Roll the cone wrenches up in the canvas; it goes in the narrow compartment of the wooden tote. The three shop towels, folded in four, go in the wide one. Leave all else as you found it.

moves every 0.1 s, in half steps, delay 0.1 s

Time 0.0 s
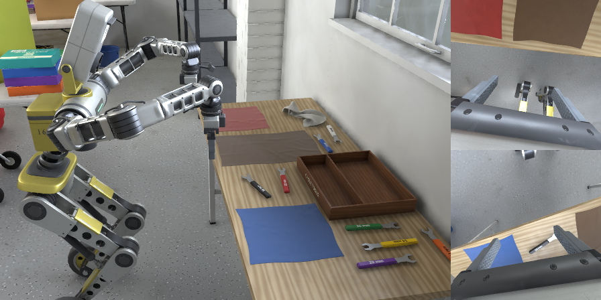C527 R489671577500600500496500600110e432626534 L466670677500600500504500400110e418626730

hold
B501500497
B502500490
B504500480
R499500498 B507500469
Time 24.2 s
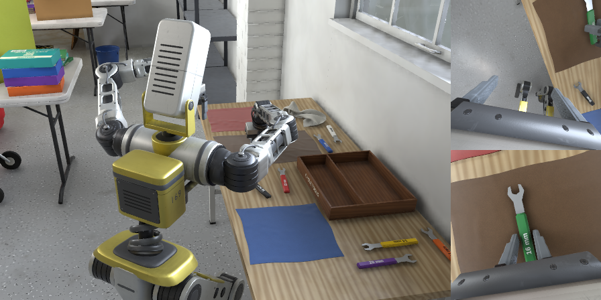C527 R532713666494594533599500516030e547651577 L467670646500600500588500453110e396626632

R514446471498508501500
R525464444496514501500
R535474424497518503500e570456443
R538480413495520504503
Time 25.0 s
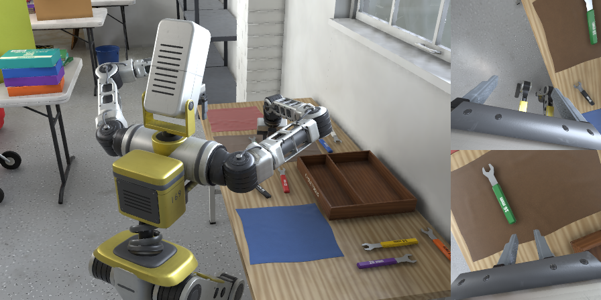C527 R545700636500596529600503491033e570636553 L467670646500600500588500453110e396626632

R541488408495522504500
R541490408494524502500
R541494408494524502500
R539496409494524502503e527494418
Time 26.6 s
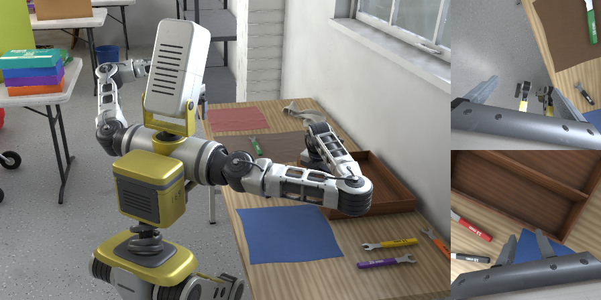C527 R579697558513598516570502429039e577655477 L467670646500600500588500453110e396626632

R541500410497524499500e453562431
R541500410497524499500
R541500410497522499503
R541500408499522498500e444530446
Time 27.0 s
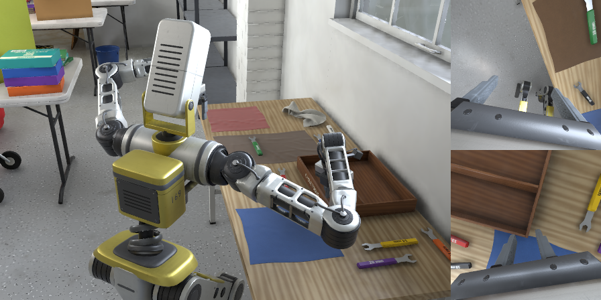C527 R588697538517598513557501418042e566667464 L467670646500600500588500453110e396626632

R539502409499524498500e441510443
R537504411499524496500e441490445
R539506415499522496500
R538508419499520496500
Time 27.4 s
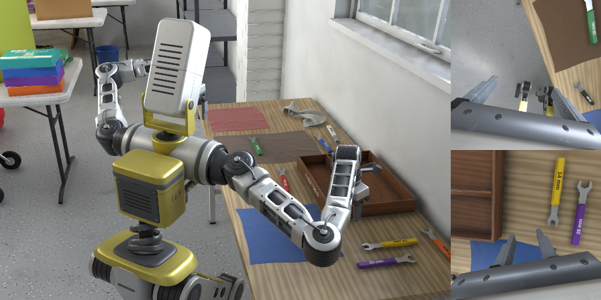C527 R596698519520597510542500409042e553668453 L467670646500600500588500453110e396626632

R535512424499520498500
R530518428499518498500
R529520430499518498500e463514482
R531520432501518497503e467516487
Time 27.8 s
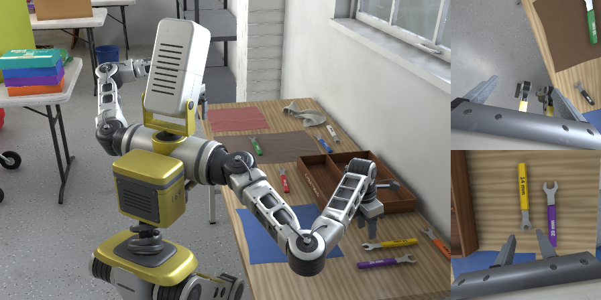C527 R603702503523597507529500404042e545670448 L467670646500600500588500453110e396626632

R531520432501518497500e469512489
R529518437499516496500e474508489
R517512461499510498500
R506504486
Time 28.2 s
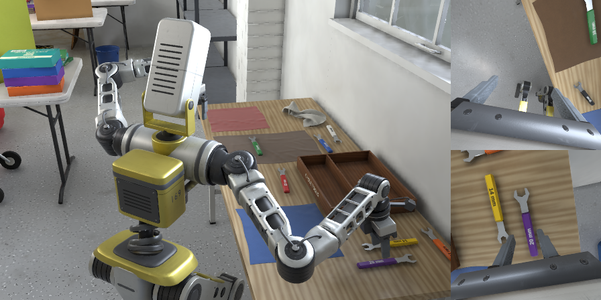C527 R608705491525597505518500402045e540672446 L467670646500600500588500453110e396626632

hold
hold
R501522502
R499540503
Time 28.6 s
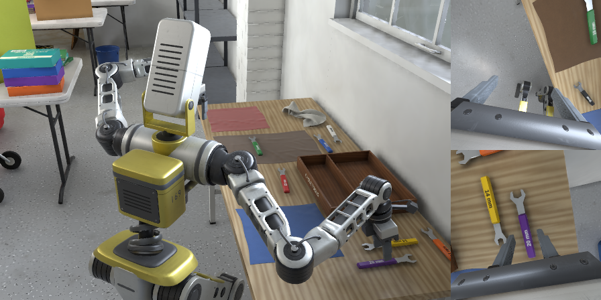C527 R609707491525597505518500402045e539673446 L467670646500600500588500453110e396626632

R498542501
R500530500
R500522500e494510500
R500518500
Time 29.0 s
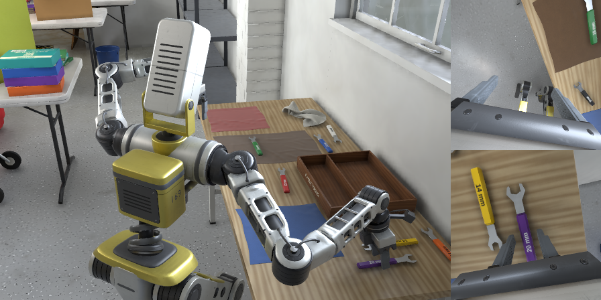C527 R608714491525597505518500402045e538674446 L467670646500600500588500453110e396626632

hold
hold
R500500500
R500500500500500500460
R500500500500500500460
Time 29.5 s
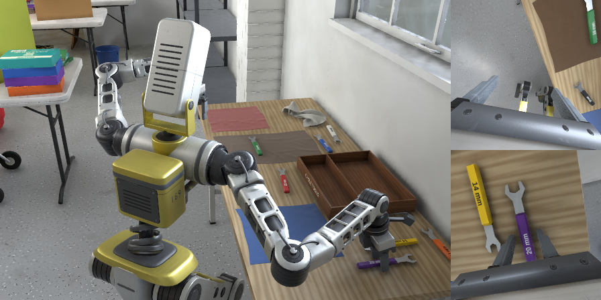C527 R608715491525597505518500402045e537674446 L467670646500600500588500453110e396626632

R500500500500500500460
R500500500500500500480
hold
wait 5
R500468500
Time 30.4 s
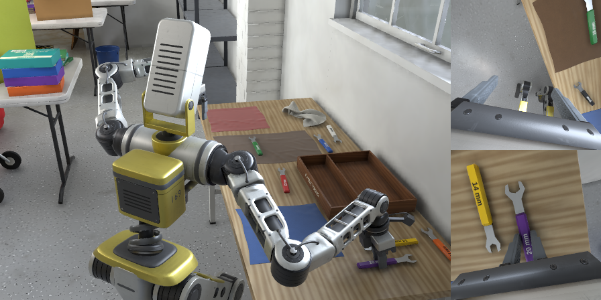C527 R608715491525597505518500402020e537674446 L467670646500600500588500453110e396626632

R498436501e513488502
R497422505e518486503
R493430513500496500500
R483450534498490501500e521468502
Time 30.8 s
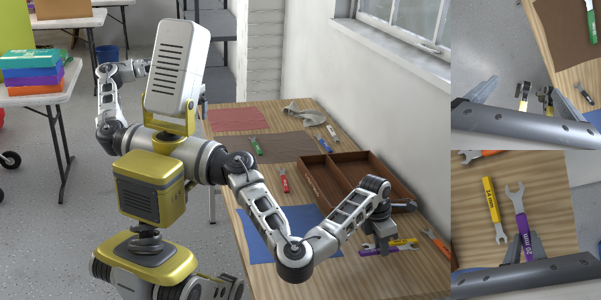C527 R608701492525597505519500402020e541671446 L467670646500600500588500453110e396626632

R472470557499486503500e524464503
R463486576497482503500e530478510
R456496587499478503500e538490520
R453502592499476503500e543492524
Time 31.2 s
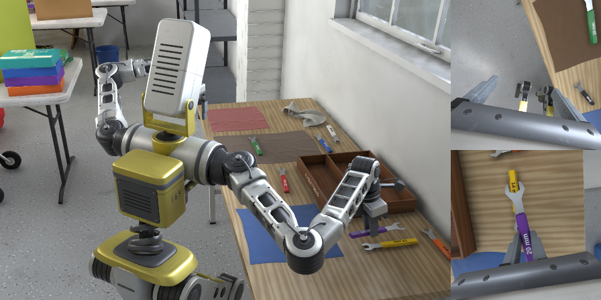C527 R600697507523597506532499405020e547666448 L467670646500600500588500453110e396626632

R453502592499476504500
R454500589499476504500
R454500589499476503500
R454500589499478503500
